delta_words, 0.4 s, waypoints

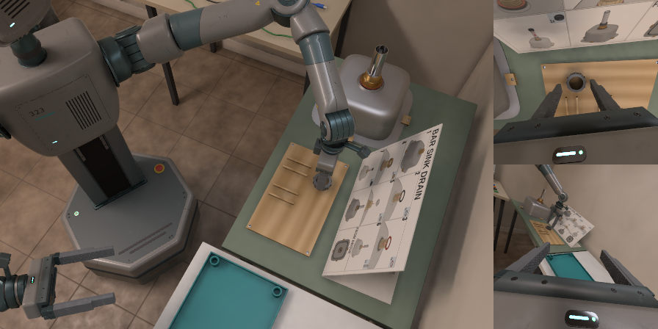R -329 950 268, 96 14 23, 27 -41 -87, 128. L 205 1144 615, 0 100 0, -35 0 -94, 72. Base. Camera 1194, -2 87 50, 100 2 0

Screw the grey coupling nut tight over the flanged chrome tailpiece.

R right 0 L left 2 down 35 tipaway 0 B500500500
